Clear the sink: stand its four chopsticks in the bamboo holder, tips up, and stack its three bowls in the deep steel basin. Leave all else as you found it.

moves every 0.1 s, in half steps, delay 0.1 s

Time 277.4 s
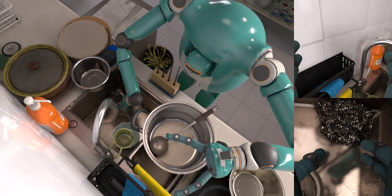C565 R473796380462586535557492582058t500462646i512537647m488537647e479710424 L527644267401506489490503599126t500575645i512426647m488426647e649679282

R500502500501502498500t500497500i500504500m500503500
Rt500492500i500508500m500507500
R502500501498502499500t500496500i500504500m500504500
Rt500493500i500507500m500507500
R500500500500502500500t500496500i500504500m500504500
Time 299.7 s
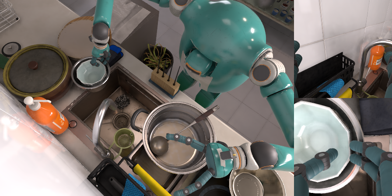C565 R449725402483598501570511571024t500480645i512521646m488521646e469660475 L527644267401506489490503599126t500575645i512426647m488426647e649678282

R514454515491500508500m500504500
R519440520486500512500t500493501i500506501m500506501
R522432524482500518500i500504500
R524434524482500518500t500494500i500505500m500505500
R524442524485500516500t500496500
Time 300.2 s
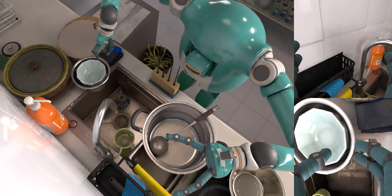C565 R453709407470595489567529568038t500472646i512527647m488527647e477650488 L527644267401506489490503599126t500575645i512426647m488426647e649679282

R519460519488500511500t500495500i500505500m500505500
R511476512491500508500
R505490506m500502500
hold
hold
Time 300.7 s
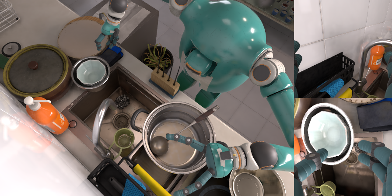C565 R456703410464592482565538566047t500467646i512532647m488532647e483646495 L527644267401506489490503599126t500575645i512426647m488426647e649679282

hold
R502502499
R506506495501498498500
R511512491502494494500
R519518487502492492500
R526524485503490490500e484520485
R531528482504488487500e479530485
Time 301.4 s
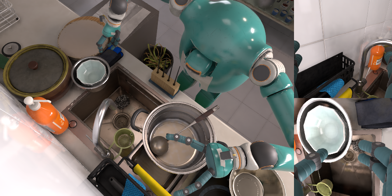C565 R459706408469593482564534569047t500467646i512532647m488532647e480648492 L527644267401506489489503599126t500575645i512426647m488426647e649679282

R536534480503486484500e478536483
R542536477501486482500e477540480
R551538478503484478500e477552480
R554540481501484475500e480560483
R555538483497484474500e486566490
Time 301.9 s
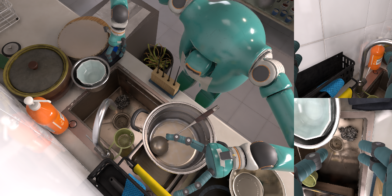C565 R471715402488598482558522578047t500467646i512532647m488532647e475660487 L527643267401506489490503599126t500575645i512426647m488426647e649678282

R560542489497486470500e491578495
R559534491495488469500e498582499
R557528497493490469500e507584504
R554528502491492468500e515586511
R550524507491496468500e523584515
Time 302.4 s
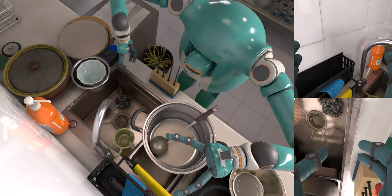C565 R487725400517596477553510584047t500467646i512532647m488532647e475682487 L527644267401506489490503599126t500575645i512426647m488426647e649679282

R545520512490500470500e531582520
R537516516490502472500e539578524
R530512520489504474500e544572528
R524512524489506476500e549564530
R520510525490508478500e549554530
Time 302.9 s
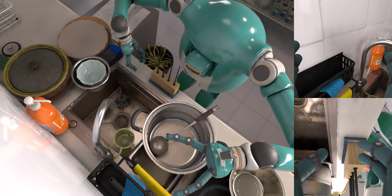C565 R498729403541585468556504583047t500467646i512532647m488532647e486702494 L527644267401506489490503599126t500575645i512426647m488426647e649679282

R515506526491508481500e548544527
R511506524493508483500e545536524
R508504521493506488500e538528520
R505504518497506491500e531522516
R504504514498504493500e524516511
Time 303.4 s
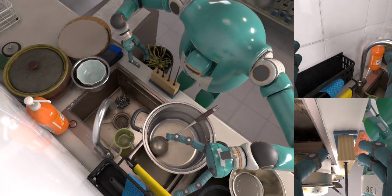C565 R502731410551575458562501578047t500467646i512532647m488532647e497711501 L527644267401506489490503599126t500575645i512426647m488426647e649679282

R501502509499502496500
R501502504499502498500
hold
R502500499500500500500
hold
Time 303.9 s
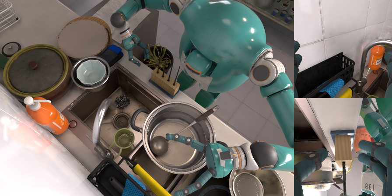C565 R502731411552573456564500577047t500467646i512532647m488532647e499713502 L527644267401506489490503599126t500575645i512426647m488426647e649679282

Rt500498500i500501500m500502500
R501500498i500502500
R504502495
R511506491t500497500i500504500m500503500
R517508486t500498500i500502500m500502500
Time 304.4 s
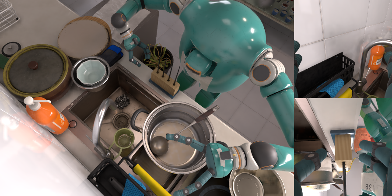C565 R504732410553573456564500577051t500465646i512534647m488533647e499713501 L527644267401506489490503599126t500575645i512426647m488426647e649679282

R518510482t500495500i500505500m500505500
R519510481t500498500i500501500m500502500
R521510479t500495500i500505500m500505500
R523510480t500498500i500502500m500502500
R525512479t500496500i500505500m500505500
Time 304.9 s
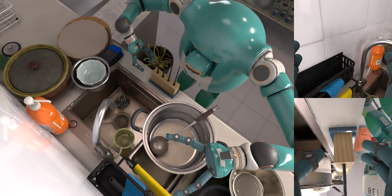C565 R509734405553573457564500577061t500460646i512538647m488538647e499716498 L527644267401506489489503599126t500575645i512426647m488426647e649679282

R530512476t500499500i500502500m500502500
R531514474t500498500i500502500m500502500
R531512474t500501500i500499500m500499500
R529510475t500503500i500497500m500498500
R525508480t500501500i500499500m500499500
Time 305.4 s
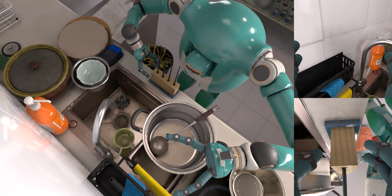C565 R517738398552573457564500577063t500460646i512540647m488540647e498720493 L527644267401506489489503599126t500575645i512426647m488426647e649678282

R522506484t500504500i500497500m500497500
R517504486t500501500i500499500m500499500
R512504489
R509504492t500499500
R506502495
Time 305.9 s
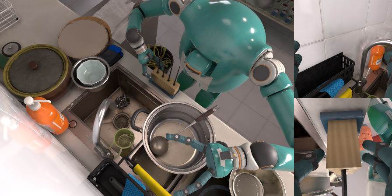C565 R521739395552573457564500577059t500462646i512538647m488538647e498722490 L527644267401506489489503599126t500575645i512426647m488426647e649678282

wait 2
Rt500502500i500498500m500498500
Rt500505500i500495500m500495500
hold
Rt500505500i500495500m500495500
Rt500505500i500495500m500495500
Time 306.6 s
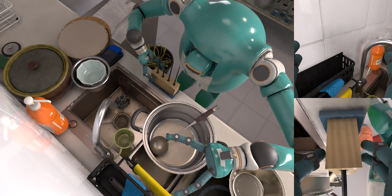C565 R522739394552573457564500577052t500465646i512534647m488534647e498723490 L527644267401506489490503599126t500575645i512426647m488426647e649679282

Rt500505500i500495500m500495500
Rt500505500i500495500m500495500
Rt500505500i500495500m500495500
Rt500502500i500499500m500495500
Rt500507498i500495499m500495499
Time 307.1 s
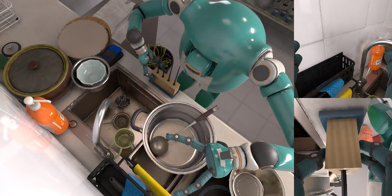C565 R522739395552573457564500577041t500471646i512529647m488529647e498723490 L527644267401506489490503599126t500575645i512426647m488426647e649679282

Rt500516495i500488497m500489497
Rt500524491i500482495m500482495
Rt500524491i500482494m500482494
Rt500524491i500481494m500481494
hold
hold
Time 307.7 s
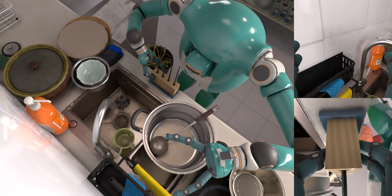C565 R521739395552573457564500577038t500473645i512528646m488528646e498723490 L527644267401506489490503599126t500575645i512426647m488426647e649679282

R498498501
R494498505
R491498510
R486498512
R480498517
R475498520
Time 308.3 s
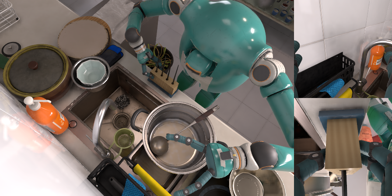C565 R519739397553573457564500577038t500473645i512528646m488528646e498721492 L527644267401506489490503599126t500575645i512426647m488426647e649679282

R471498520
R470498522
R470498524e505490516
R469498526e505490516
R469498526e505488516
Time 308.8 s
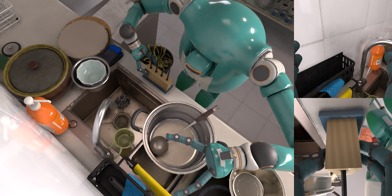C565 R511739403553573457564500577038t500473645i512528646m488528646e500718497 L527644267401506489490503599126t500575645i512426647m488426647e649679282

R467498525
R468498524
R470498524
R470498524
R470498524
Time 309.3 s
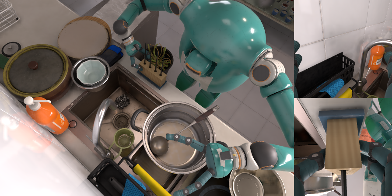C565 R503739409552573457564500577038t500473645i512528646m488528646e501715502 L527644267401506489490503599126t500575645i512426647m488426647e649679282

R470498524
R470498524
R472498523
R475498521
R478498516
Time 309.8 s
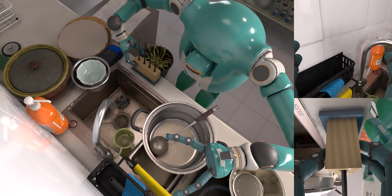C565 R496739415553573456564500577038t500473645i512528646m488528646e502713504 L527644267401506489490503599126t500575645i512426647m488426647e649679282

R481498513
R489498509
R491498508
hold
hold
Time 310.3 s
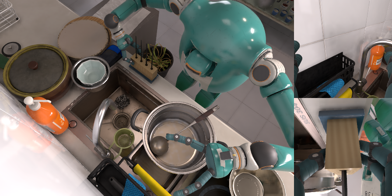C565 R493739418553573456564500577038t500473645i512528646m488528646e502712505 L527644267401506489490503599126t500575645i512426647m488426647e649679282

hold
hold
hold
hold
Rt500512497i500490498m500490498
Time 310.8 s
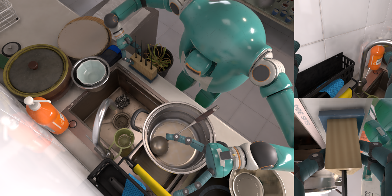C565 R492739418552573456564500577038t500473645i512528646m488528646e502712505 L527644267401506489490503599126t500575645i512426647m488426647e649679282

Rt500501500i500499500m500499500
Rt500499500i500501500m500501500
Rt500498500i500503500m500503500
Rt500497500i500504500m500504500
Rt500492500i500508500m500508500
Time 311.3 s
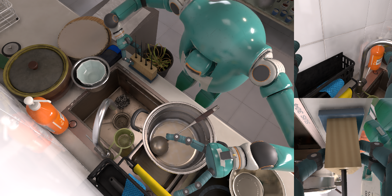C565 R493739418553573456564500577044t500469645i512531647m488531647e502712505 L527644267401506489489503599126t500575645i512426647m488426647e649679282

Rt500489500i500509500m500509500
Rt500491500
hold
Ri500502500m500502500
R498498501t500497500i500504500m500504500
R495494503
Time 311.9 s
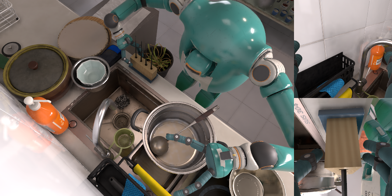C565 R493739418553573456564500577063t500459645i512539647m488539647e502712505 L527644267401506489490503599126t500575645i512426647m488426647e649679282

R491490508t500495500i500505500m500505500
R486484512
R480478517t500495500i500505500m500505500
R476474518
R475470520502498501500t500495500i500506500m500506500
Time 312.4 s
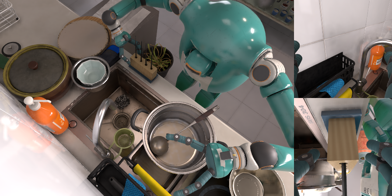C565 R489735421552573456564500577075t500453646i512545647m488545647e500709506 L527644267401506489490503599126t500575645i512426647m488426647e649679282

R475468521t500496500
R472466523502500501500t500493500i500507500m500507500
R471462525501500502500
R469454526503500503500t500494500i500506500m500506500
R467450525503500503500t500495500i500506500m500506500
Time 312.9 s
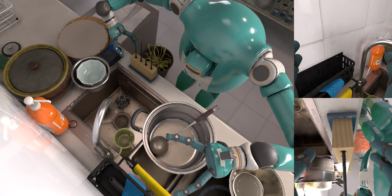C565 R482725427552574458563500577090t500446646i512553647m488553647e497702507 L527644267401506489490503599126t500575645i512426647m488426647e649679282

R467450525505500506500t500496500i500504500
R472454523505500506500
R478464518
R486476512501500502500
R491486508
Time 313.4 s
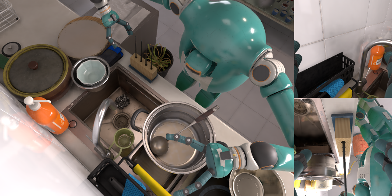C565 R474714433549577460564500577099t500441646i512557647m488558647e494695507 L527644267401506489490503599126t500575645i512426647m488426647e649679282

hold
hold
hold
hold
hold
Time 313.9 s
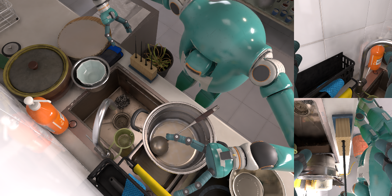C565 R473712433548578460564500577099t500441646i512557647m488558647e493694507 L527644267401506489490503599126t500575645i512426647m488426647e649679282

hold
hold
hold
hold
hold
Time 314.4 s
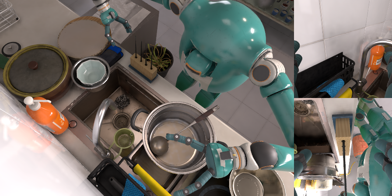C565 R473712433548578460564500577099t500441646i512557647m488558647e493694507 L527644267401506489490503599126t500575645i512426647m488426647e649679282

done
